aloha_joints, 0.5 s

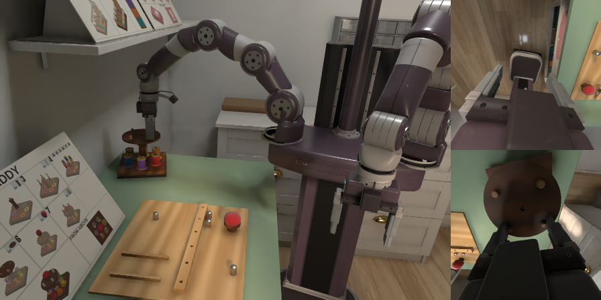R joints 91 37 21 70 1 52 -31, 54 -677 929, 1 -1 -100, -87 -49 0, 82. L joints -21 16 23 100 0 41 21, 410 55 955, 0 0 -100, 0 -100 0, 94. Torso joints 683. Base. Camera 1037 -24 1377, -86 -31 -41, -36 93 4
[-0.361, 0.282, 0.395, 1.752, 0.001, 0.713, 0.360, 1.00, 1.589, 0.638, 0.367, 1.215, 0.013, 0.906, -0.540, 0.87, 0.683, 0.000, 0.000, 0.000]

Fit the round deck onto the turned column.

[-0.361, 0.282, 0.395, 1.753, 0.001, 0.713, 0.360, 1.00, 1.591, 0.642, 0.376, 1.220, 0.018, 0.885, -0.542, 0.76, 0.684, 0.000, 0.000, 0.000]
